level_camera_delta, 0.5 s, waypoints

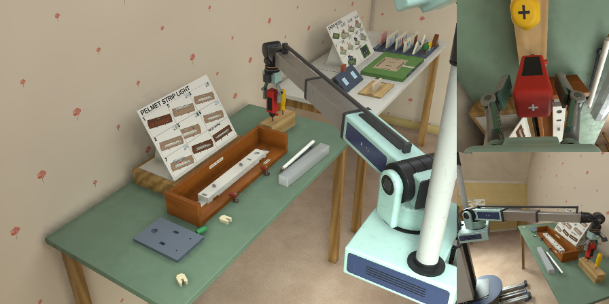R 151 922 2051, 0 100 0, 76 0 -65, 66. Base. Camera 1107, -3 50 86, 100 5 0

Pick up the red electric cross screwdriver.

R500500500500500500436 B500500500
